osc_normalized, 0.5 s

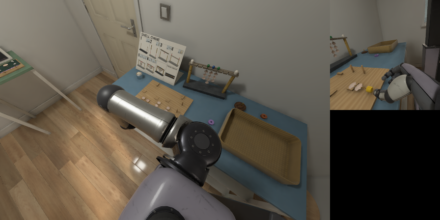R 321 -307 850, -2 -86 -50, -100 1 2, 16, tips 13 19 104, 13 59 106, 5 37 62, -8 34 55. Base. Head -55 58. Camera 91 -58 1490, 30 -43 -85, -82 -57 0

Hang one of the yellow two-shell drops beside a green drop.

[-0.001, -0.218, -0.156, -0.005, 0.012, -0.025, 0.59, 0.000, 0.000, 0.000, 0.000, 0.000, 0.000, 0.000, 0.000, 0.000, 0.000, 0.000, 0.000, 0.000, 0.000, 0.000, 0.000, 0.000]
